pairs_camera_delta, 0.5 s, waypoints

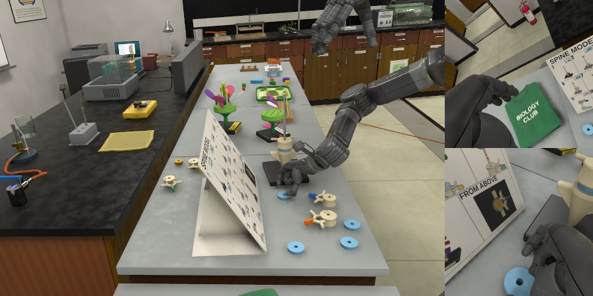R 195 137 1169, -43 87 24, -26 -37 89, 36, tips 15 12 113, 15 81 113, 6 43 74, -10 40 66, -21 39 60. L 240 -202 705, 7 91 41, 98 -13 14, 96, tips 15 12 123, 21 -106 124, 4 -106 125, -13 -107 122, -28 -104 102. Base. Camera 638, -7 -91 -40

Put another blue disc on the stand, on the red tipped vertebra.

R: position x=+2 y=+21 z=+9 grip=-16 thumb thumb_x=+0 thumb_y=+11 thumb_z=-2 index index_x=+1 index_y=-11 index_z=-2 middle middle_x=+0 middle_y=+0 middle_z=-3 ring ring_x=+0 ring_y=+0 ring_z=-3 little little_x=+1 little_y=+0 little_z=-3 | L: position x=+0 y=+0 z=+0
